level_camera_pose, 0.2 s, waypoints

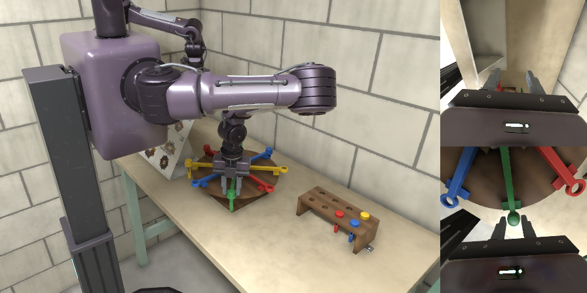R 30 610 839, 0 100 0, 99 0 -14, 32. L -103 472 1325, 0 100 0, 83 0 56, 56. Base. Camera 743, 0 47 88, 100 1 0
R507653460500600500599500486032 L474618581500600500583500556056 B500500500

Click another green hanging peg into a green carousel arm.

R507653460499600500599501486040
